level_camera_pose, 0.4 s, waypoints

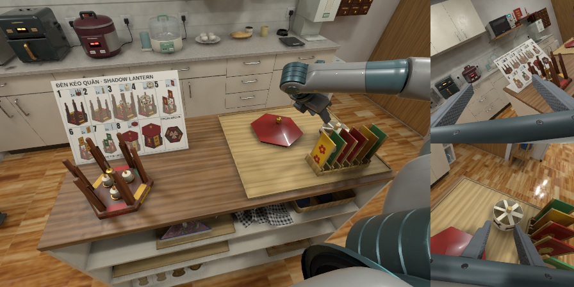R 387 438 588, 65 71 28, 46 -7 -89, 50. L -610 287 64, 24 7 97, 92 32 -25, 128. Base. Head -28 45. Camera 580, 0 70 71, 100 0 0
R597610397565571528546493411050 L347572266524507597592532475128 B500500500 E500500

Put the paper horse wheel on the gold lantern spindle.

R616616402571568516521500402050
